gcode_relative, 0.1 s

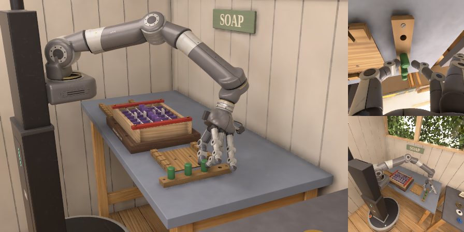R 313 -617 57, -50 -12 -86, -17 -96 23, 27, tips 0 -27 175, 30 119 162, 0 24 178, -30 124 158. Base. Camera -375 -1496 575, 51 80 -31, 84 -54 -2

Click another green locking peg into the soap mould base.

G91 G1 X0.0 Y0.0 Z0.0 A0.0 B0.0 C0.0 S21.2
M100 (thumb) 0.0 2.3 0.0
M100 (middle) 0.0 -2.5 0.0
